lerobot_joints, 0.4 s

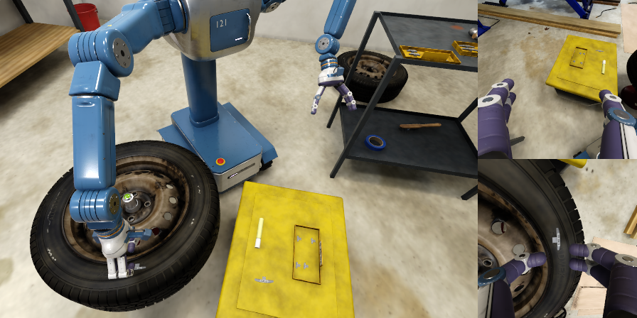R joints 107 40 52 -12 -42 -3, 591 -589 565, 14 -7 -99, 87 -47 16, 30, tips 0 -24 129, 12 23 130, -12 23 130. L joints 141 42 134 -23 30 46, 524 234 674, 69 -32 -65, -46 -89 -5, 126, tips 0 75 145, 12 -74 147, -12 -74 147. Torso joints 474. Camera 914 -479 1239, -52 38 -77, 56 83 3
{"right_j1.pos": 106.8, "right_j2.pos": 39.8, "right_j3.pos": 51.9, "right_j4.pos": -12.2, "right_j5.pos": -42.1, "right_j6.pos": -2.8, "right_grip.pos": 24, "right_thumb_x.pos": 0.0, "right_thumb_y.pos": -24.0, "right_thumb_z.pos": 129.4, "right_index_x.pos": 11.5, "right_index_y.pos": 23.4, "right_index_z.pos": 130.4, "right_middle_x.pos": -11.5, "right_middle_y.pos": 23.4, "right_middle_z.pos": 130.4, "left_j1.pos": 141.3, "left_j2.pos": 42.3, "left_j3.pos": 133.6, "left_j4.pos": -23.2, "left_j5.pos": 30.0, "left_j6.pos": 46.4, "left_grip.pos": 100, "left_thumb_x.pos": 0.0, "left_thumb_y.pos": 75.1, "left_thumb_z.pos": 145.4, "left_index_x.pos": 11.5, "left_index_y.pos": -74.1, "left_index_z.pos": 146.5, "left_middle_x.pos": -11.5, "left_middle_y.pos": -74.1, "left_middle_z.pos": 146.5, "t1.pos": 474.5}

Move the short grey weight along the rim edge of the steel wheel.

{"right_j1.pos": 98.5, "right_j2.pos": 37.2, "right_j3.pos": 45.2, "right_j4.pos": -5.7, "right_j5.pos": -42.0, "right_j6.pos": -4.9, "right_grip.pos": 24, "right_thumb_x.pos": 0.0, "right_thumb_y.pos": -24.6, "right_thumb_z.pos": 129.2, "right_index_x.pos": 11.5, "right_index_y.pos": 23.6, "right_index_z.pos": 130.3, "right_middle_x.pos": -11.5, "right_middle_y.pos": 23.6, "right_middle_z.pos": 130.3, "left_j1.pos": 141.4, "left_j2.pos": 42.3, "left_j3.pos": 133.6, "left_j4.pos": -23.1, "left_j5.pos": 30.0, "left_j6.pos": 46.3, "left_grip.pos": 100, "left_thumb_x.pos": 0.0, "left_thumb_y.pos": 75.1, "left_thumb_z.pos": 145.4, "left_index_x.pos": 11.5, "left_index_y.pos": -74.1, "left_index_z.pos": 146.5, "left_middle_x.pos": -11.5, "left_middle_y.pos": -74.1, "left_middle_z.pos": 146.5, "t1.pos": 474.5}
